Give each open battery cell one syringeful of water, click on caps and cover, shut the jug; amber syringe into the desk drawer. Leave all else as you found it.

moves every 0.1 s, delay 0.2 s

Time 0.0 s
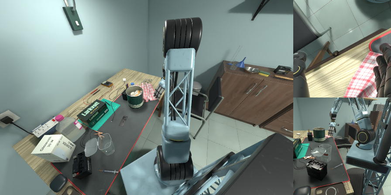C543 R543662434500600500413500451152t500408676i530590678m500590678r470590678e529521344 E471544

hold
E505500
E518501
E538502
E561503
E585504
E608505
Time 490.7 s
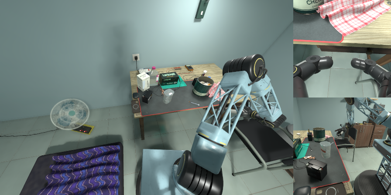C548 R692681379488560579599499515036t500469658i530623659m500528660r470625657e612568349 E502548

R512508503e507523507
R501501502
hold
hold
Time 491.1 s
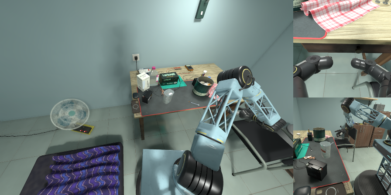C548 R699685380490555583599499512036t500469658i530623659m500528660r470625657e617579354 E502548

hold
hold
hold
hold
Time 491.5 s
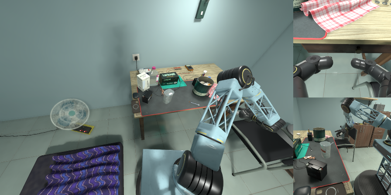C548 R699685380491555583599499512036t500469658i530623659m500528660r470625657e616579354 E502548

Re496507506
Re494514510
Re493518512
Re493518512
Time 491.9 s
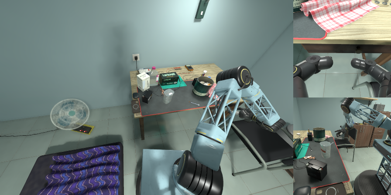C548 R699685380491555583599499512036t500469658i530623659m500528660r470625657e615582356 E502548

R505503502501500500500e500519508
R513511504503501501500e511520501
R521519505505503501500e518527498
R525523507506504501500e516540502
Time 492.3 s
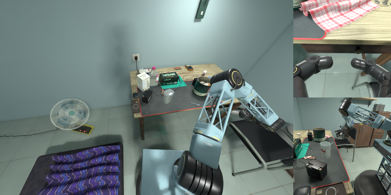C548 R701687381490554583599500512036t500469658i530623659m500528660r470625657e615589359 E502548

R524525510505503500500e510550507
R521527512504503500500e506552508
R516525512503502500500e504542505
R510521511e502531503
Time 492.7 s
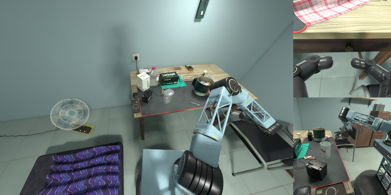C548 R710697385493549587600500508036t500469658i530623659m500528660r470625657e620607360 E502548

R506514507e502518501
Re500508501
R500501501501501500500
hold
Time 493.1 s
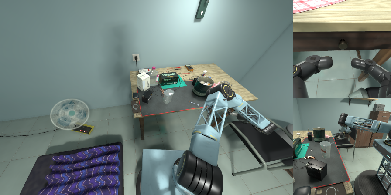C548 R713703388493548588600501507036t500469658i530623659m500528660r470625657e621616361 E502548

hold
hold
hold
hold
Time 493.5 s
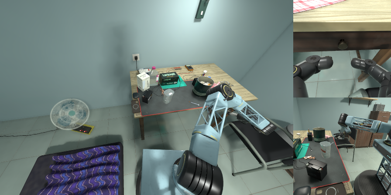C548 R713703388494547588600501507036t500469658i530623659m500528660r470625657e621616361 E502548

hold
hold
hold
R499500501 B500500499
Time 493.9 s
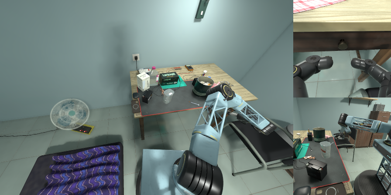C548 R713703388494547588600501507036t500469658i530623659m500528660r470625657e621616361 E502548

B500500498
R498500502 B500500496
R498499502 B500500495
R497499503500499500500 B500500494
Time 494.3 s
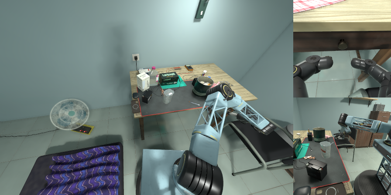C548 R713703389494547588600501507036t500469658i530623659m500528660r470625657e620616361 E502548

R495500505 B500500493
R494500506500499500500 B500500491
R493500508500498500500 B500500490
R492500508 B500500489
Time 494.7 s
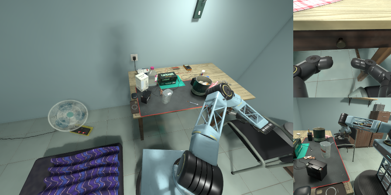C548 R711703391493547588600501508036t500469658i530623659m500528660r470625657e619615362 E502548

R490500510500498500500 B500500488
R488499512500498500500e491502506 B500500487
R487500513500497500500 B500500486
R485501514500497500500 B500500485
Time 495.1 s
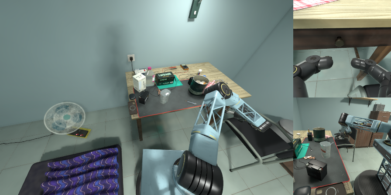C548 R707703394491547588599501510036t500469658i530623659m500528660r470625657e616615364 E502548

R485499515500497500500 B500500483
R484499516500497500500 B500500482
R483500517500497500500e487499507 B500500482
R481500518500497500500e485500508 B500500481
